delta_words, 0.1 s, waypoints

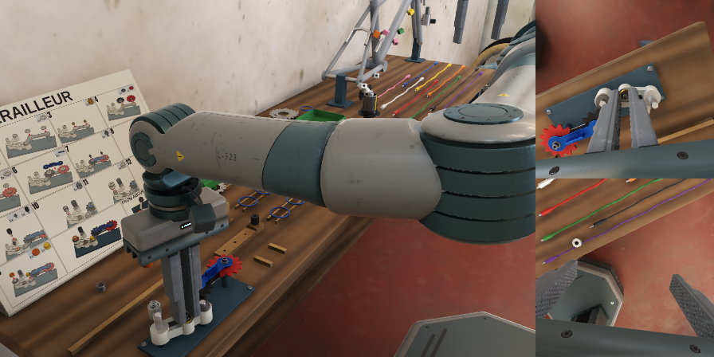R 605 314 1490, 0 100 0, 93 0 37, 128. L -115 489 543, 0 100 0, -76 0 -65, 12. Base. Camera 1323, 0 46 89, 100 0 0

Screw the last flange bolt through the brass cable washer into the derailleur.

R right 0 L up 1 near 1 tipaway 0 close 12 B500500500
